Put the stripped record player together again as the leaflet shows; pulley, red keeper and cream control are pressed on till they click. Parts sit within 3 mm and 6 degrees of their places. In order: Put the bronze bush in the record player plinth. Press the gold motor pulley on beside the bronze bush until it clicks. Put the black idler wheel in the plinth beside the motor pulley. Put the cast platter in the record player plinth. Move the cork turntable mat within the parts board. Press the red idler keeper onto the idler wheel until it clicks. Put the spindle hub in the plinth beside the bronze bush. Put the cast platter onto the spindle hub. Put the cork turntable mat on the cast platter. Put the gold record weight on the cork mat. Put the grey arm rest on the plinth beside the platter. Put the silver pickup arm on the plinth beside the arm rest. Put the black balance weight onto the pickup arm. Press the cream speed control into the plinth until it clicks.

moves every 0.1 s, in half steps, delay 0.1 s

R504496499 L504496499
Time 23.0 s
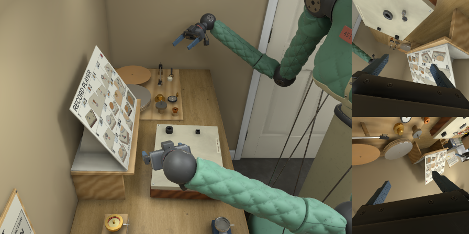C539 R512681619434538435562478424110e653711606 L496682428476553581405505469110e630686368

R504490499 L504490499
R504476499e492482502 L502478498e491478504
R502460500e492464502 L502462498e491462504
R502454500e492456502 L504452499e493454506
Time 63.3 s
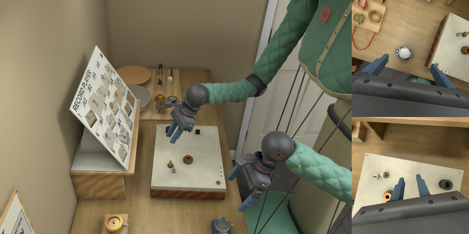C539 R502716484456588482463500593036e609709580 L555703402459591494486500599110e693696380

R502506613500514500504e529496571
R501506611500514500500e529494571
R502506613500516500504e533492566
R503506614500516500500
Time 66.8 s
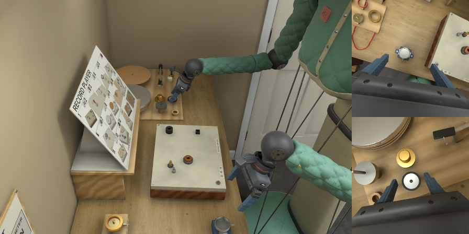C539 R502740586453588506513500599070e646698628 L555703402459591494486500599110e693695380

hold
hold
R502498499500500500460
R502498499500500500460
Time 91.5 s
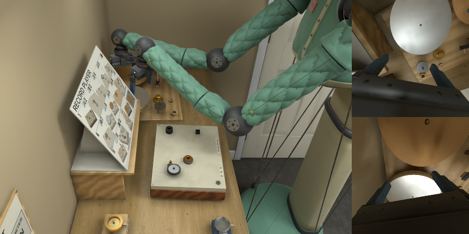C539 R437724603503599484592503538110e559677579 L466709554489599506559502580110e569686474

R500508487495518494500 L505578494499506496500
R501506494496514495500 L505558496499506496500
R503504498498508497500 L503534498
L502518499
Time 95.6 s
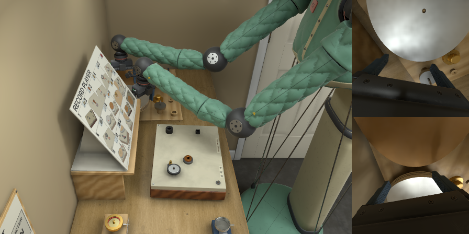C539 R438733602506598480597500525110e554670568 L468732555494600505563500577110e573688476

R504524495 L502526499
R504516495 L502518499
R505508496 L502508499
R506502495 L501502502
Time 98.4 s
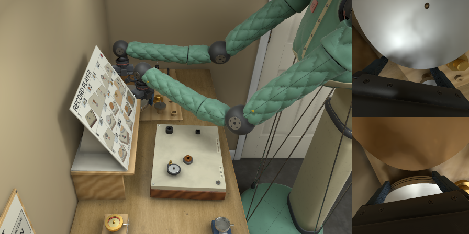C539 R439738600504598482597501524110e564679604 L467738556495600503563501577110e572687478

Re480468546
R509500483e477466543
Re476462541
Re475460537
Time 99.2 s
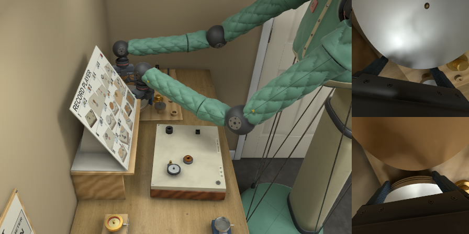C539 R439738600504598482597501524110e562667631 L467738556495600503563500578110e572687478

R511494484e471460515 L494488512
R511478484e478472504 L494474512
R511462484496496498500e484484495 L494456512
R509450483e486486491 L496444511503502508500
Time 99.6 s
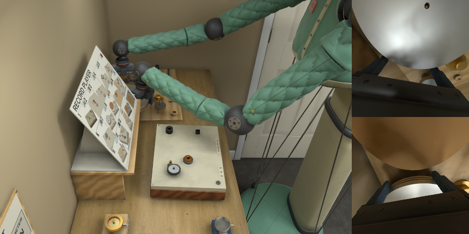C539 R438735601504598482597501524110e561662638 L467736556496600503563500578110e571687478

R514446482497496502500e492490499 L498444511504502512500
R517442482494496509500 L501446512505502516500
R525444483494496512500 L510448513505502519500
R546456488495496506500 L529454515
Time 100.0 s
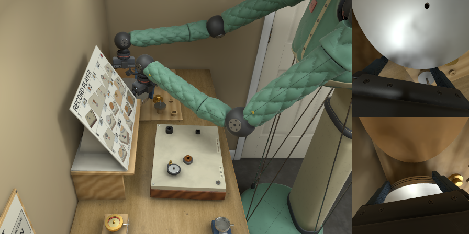C539 R440725601498598482597506523110e563661643 L468727556490599503563504578110e572688476

R567468489496496501500 L549464515504504509500
R578482491496498498500 L561472517
R581488491 L563478517505506504500
R584488491495498496500e543510533 L566480518
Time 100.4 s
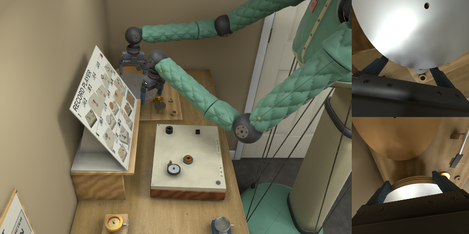C539 R454719602495598483597509522110e577665656 L482722557487599503564506577110e581694472

R583488490 L566480518
R583488490 L568480516504506505500
R583490487493498498500 L565480513
R502496499500500500500 L499498498500500500500
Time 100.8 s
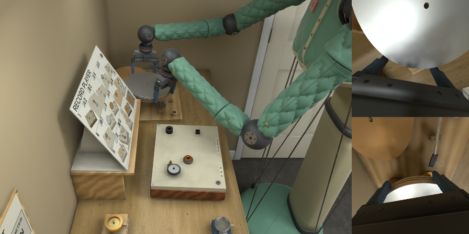C539 R466717602495598483597509522110e586665663 L494720557486599503564507576110e588698470

hold
hold
hold
hold
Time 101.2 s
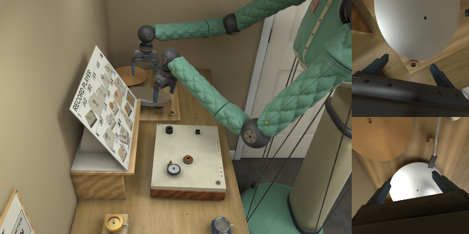C539 R466718603495598483597509521110e585665663 L493721558487599502564506576110e587698470

hold
hold
hold
hold
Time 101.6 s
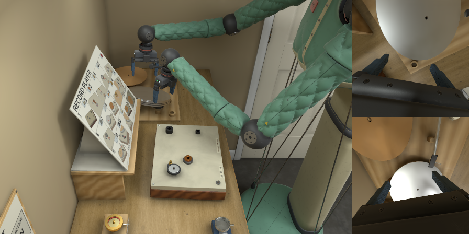C539 R466717603495598483597509521110e585665663 L493721558487599503564506576110e587698470

hold
hold
hold
hold
Re493518475
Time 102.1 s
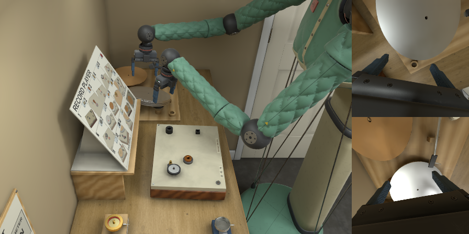C539 R466717603495598483597509521110e585665663 L493721558487599503564506576110e587698470

R500496497e502538456
Re505550444
Re504550439
Re503548438
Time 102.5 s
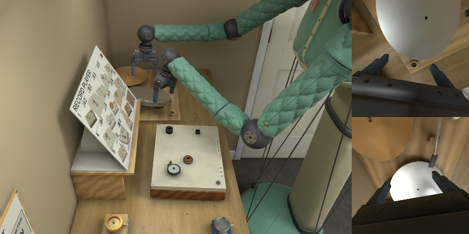C539 R466717603495598482597509521110e588675654 L493721558487599503564506576110e587698470

Re502544433
Re499540433
Re498538431
Re494526449
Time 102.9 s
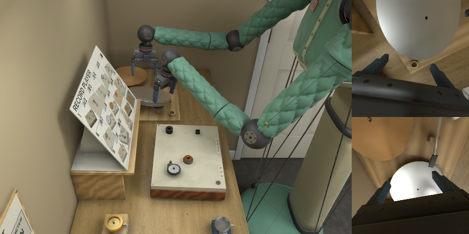C539 R466717603495598482597509521110e591685640 L493721558487599503564506576110e587698470

R503498498
hold
hold
hold
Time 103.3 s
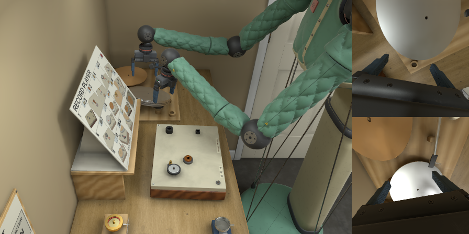C539 R466718603495598482597509521110e591687638 L493721558487599503564506576110e587698470

hold
R497504500496494501500 L503498498497504502500
R490512500490486503500 L502498496494508505500
R484520502484480505500 L500498497489512508500
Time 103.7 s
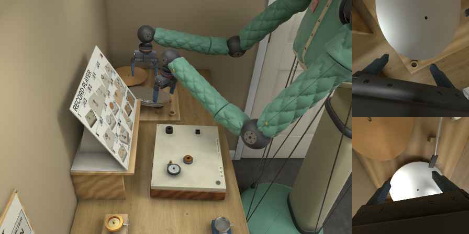C539 R465718603495598481597509523110e591687638 L493721558486599502565508575110e587698470

R481526502479476506500 L499498498487516510500
R480530503476472505500 L499500498487516510500
R481528502476472505500 L500500497487516510500
R484522502481476505500 L503498498489512508500
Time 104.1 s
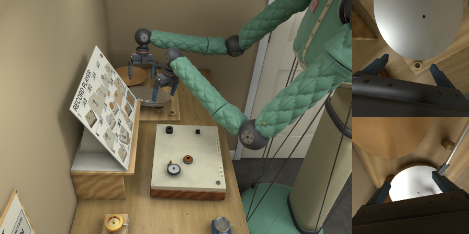C539 R461724604496594466591517538110e589685637 L492721558479598495572519567110e584696467

R486516501485482504500 L502496499492510506500
R492512499490488503500 L500496497495506504500
R496508498494490502500 L502498496497504502500
R499500498496494501500 L503498498
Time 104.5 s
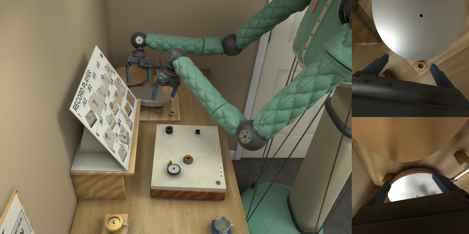C539 R457729604500589454584525548110e585684636 L492721558474596490576527560110e582695465

R500496500
R502498499
hold
hold
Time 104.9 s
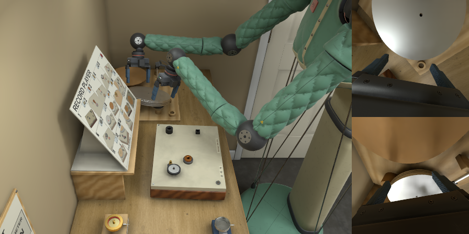C539 R457730605501588452582526550110e584683636 L492722558474596490576527559110e582695465

hold
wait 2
R501496494 L502498496
hold
L502496496
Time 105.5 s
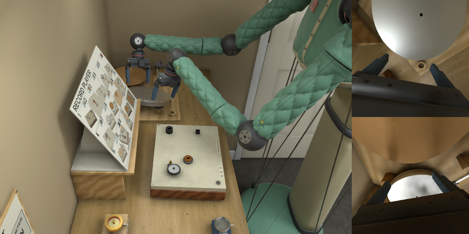C539 R457730604501588452582526550110e584683635 L492722558474596490576527559110e582695465

hold
hold
R504508495 L500512497498502501500
R503522490 L496526495497502500500
R502530489 L495532494
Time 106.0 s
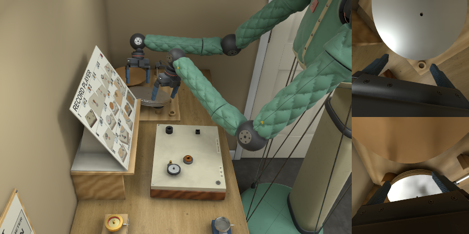C539 R457732604501588452583526550110e584684634 L492724557473596489577528558110e582695464

R499526488 L494528492
R498518491 L497520492
R500510493 L499512496
R505502494 L500504500
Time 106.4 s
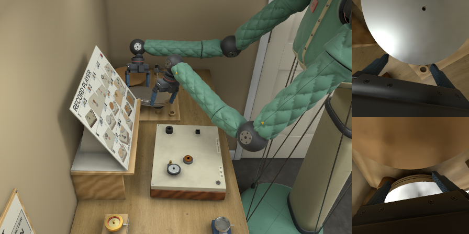C539 R456738602501588452583526550110e583684632 L490729556474596489577528558110e582696464

R508498491 L498500504
R508496491 L496498505
R507494490 L495498506
R510494487 L494498509
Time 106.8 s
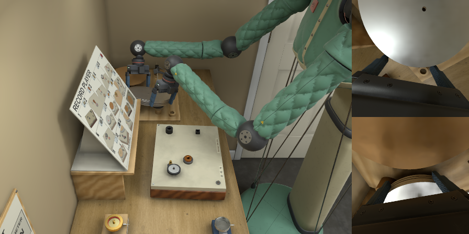C539 R457738601501588452583526550110e584685632 L490731557474596488576528558110e582695465

R511494484 L494498512
hold
R511494482
hold
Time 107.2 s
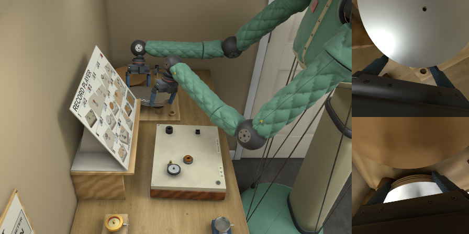C539 R457738601499589454583526550110e585685632 L489731557475596486577528558110e581695466

hold
R509486478 L492492509
R508480474 L490484503
R504478469 L486478498
R503478465496496498500 L488476497506502505500
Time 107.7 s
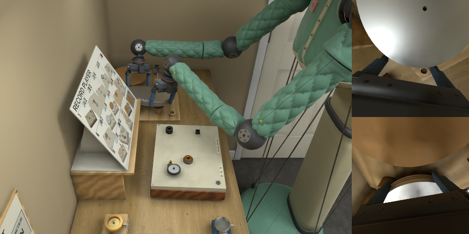C539 R456737600499589454583526550110e585685632 L489730556476596486577528558110e581695465

R506472468499496498500 L489476498510502507500
R508464471504496499500 L491476502515502506500
R510450477512498499500 L492474503522502506500
R513438480517498499500 L492470506529504508500
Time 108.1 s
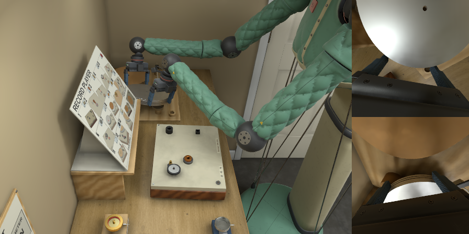C539 R455732598498591458583525550110e584685632 L488727553475596489577526559110e581695462

R513436480517498499500 L492470509530504510500
R513440480517498499500 L493470510529504508500
R513452480514498499500 L493474510525502506500
R511468482509498498500 L493478510519502505500
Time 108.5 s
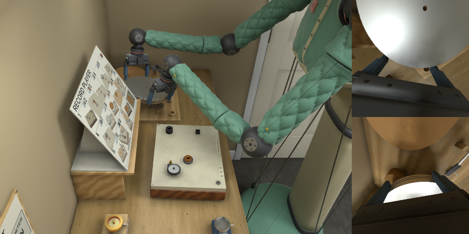C539 R456718598496597476583517553110e582682636 L487722552473596508577517562110e587698457

R509480483 L493480510515502506500
R509488483498498497500 L494482512
hold
hold
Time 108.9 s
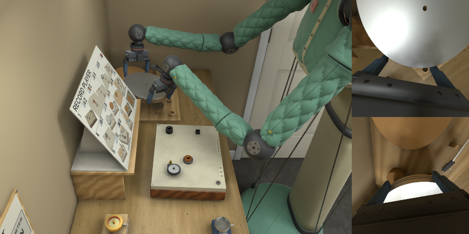C539 R456715597495598480583515553110e581681636 L487721552472595513577514562110e587698456

hold
R531496474 L514484502506502505500
R552492466496500498500 L531482491506504505500
R567490459496502498500 L545480483505506504500
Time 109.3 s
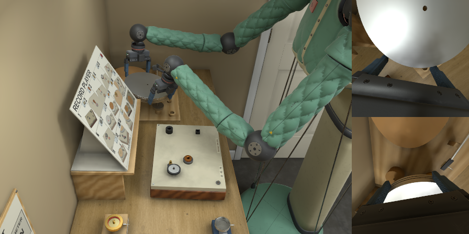C539 R458714596495598480583515553110e582681637 L490721551472595513577514562110e589699455

R573490454495502496500 L550476477505506504500
R572492450493502498500e532522493 L551480474505506504500
R569494445493502498500e531522491 L548482471505506504500
R566494442 L544482469505506504500
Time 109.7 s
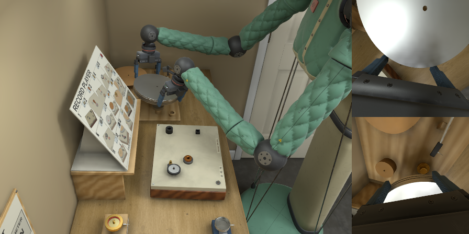C539 R472712590494598480585515550110e592687638 L501718543472595514580515558110e596701446

R564494439492502496500 L543484465505506504500
R560494434492502496500 L539484458505506504500
R560496430493502498500 L536484455505506504500
R553496427495502496500 L529484453505506504500
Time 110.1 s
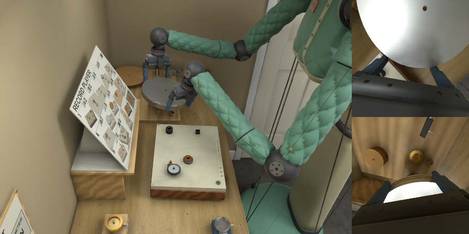C539 R485711578493598480587516546110e601693636 L512717531473595514582516555110e605703431

R549498425495502496500 L527488449507506502500
R544498419493502498500 L522490446507506502500
R541500419493502498500 L518490444505506504500
R539500420493502498500 L517490447505506504500
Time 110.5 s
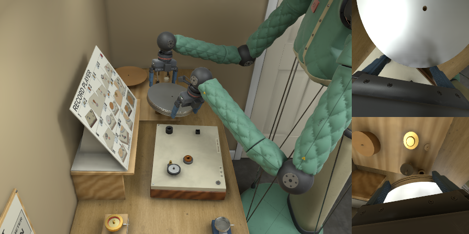C539 R491711567493598480589515543110e603696631 L517716518474595514584515552110e610702421

R539498420493502498500 L519490445505506504500
R537500419492500496500 L518490448506504501500
R537500419494500495500 L520490447507504500500
R535502418494500492500e492510450 L520490447506504498500
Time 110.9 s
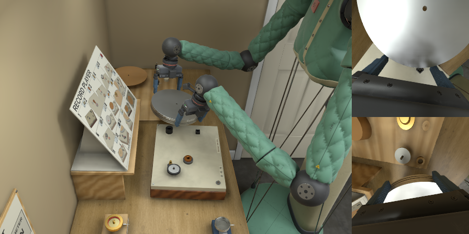C539 R498711551493598479591515540110e606701621 L523716502475596515586515549110e618697404

R535502418493498490500 L521490449506502495500
R532502420494498489500 L521488451506500495500
R534504419494498489500e487508447 L522490450505500494500
R534504419493498488500e477498473 L521490451505500494500
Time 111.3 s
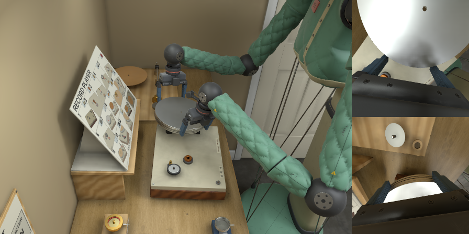C539 R503713537499598480591509540110e604702612 L528716487482597515587509549110e624692392

R533506425492498489500e463486498 L519494455506500495500
R527514439493498490500e466484505 L514504469506500495500
R522524453493498490500e483494491 L509514486506500495500
R517532467493498490500e495502481 L504522499506500495500
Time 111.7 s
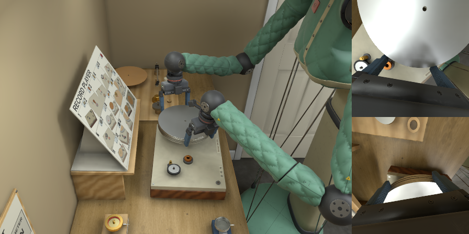C539 R507717526506598479592503540110e598699614 L532718477488598515587503549110e629688385

R515532476492498493500 L500524507506500498500
R512524483494498495500 L497516512506500501500
R512516483 L498508514506500501500
L497500515
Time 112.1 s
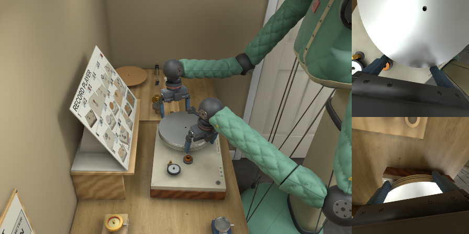C539 R507723525509597479592500540110e599700613 L532723476491598515587501549110e630688385

R512498486
hold
R512494486493498498500
R511494484
R510498487 L498494517
R510502487 L496496518
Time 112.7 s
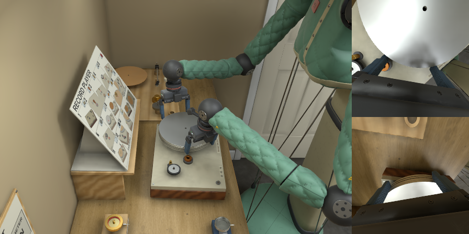C539 R508723525509597479592500540110e599700613 L532724476491599515587501549110e630689385

R512502486 L498498517
R512502486 L497498515
R512502486 L497498515
R510502487 L497498515
